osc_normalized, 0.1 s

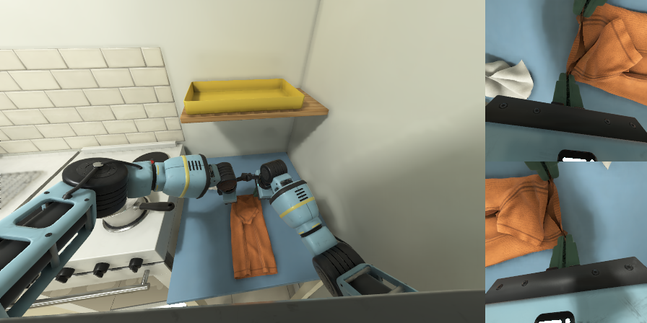R 557 -86 874, 29 20 -93, 94 9 32, 2. L 547 19 873, 32 -9 -94, -95 -8 -31, 2. Base. Head -3 40. Camera 101 -4 1449, 76 -4 -64, -5 -100 0

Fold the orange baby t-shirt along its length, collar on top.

[-0.049, -0.003, 0.037, -0.001, -0.024, 0.000, 0.98, -0.050, -0.006, 0.036, -0.002, -0.024, 0.001, 0.97, 0.000, 0.000, 0.000, 0.000, 0.000]
